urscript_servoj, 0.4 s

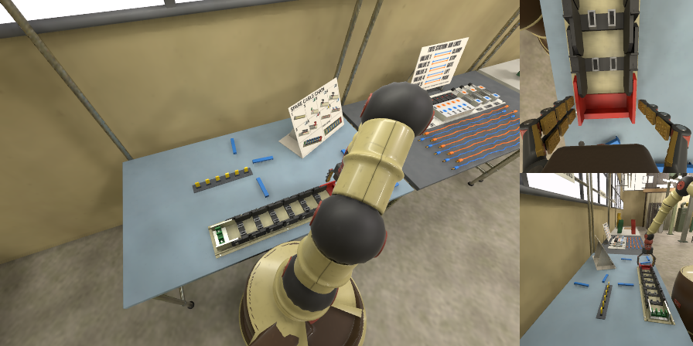R joints 66 13 42 96 0 28 -141, 239 -456 869, 0 -1 -100, 97 -25 0, 122. Torso joints 249. Base. Camera 34 141 1732, 48 -34 -81, -59 -81 0
servoj([1.1440, 0.2328, 0.7375, 1.6673, 0.0045, 0.4937, -2.4680])
rq_move(18)
set_torso([0.249])
set_base([0.000, 0.000, 0.0000])

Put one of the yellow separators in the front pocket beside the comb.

servoj([1.0208, 0.0955, 0.6878, 1.7522, 0.0032, 0.6006, -2.3427])
rq_move(96)
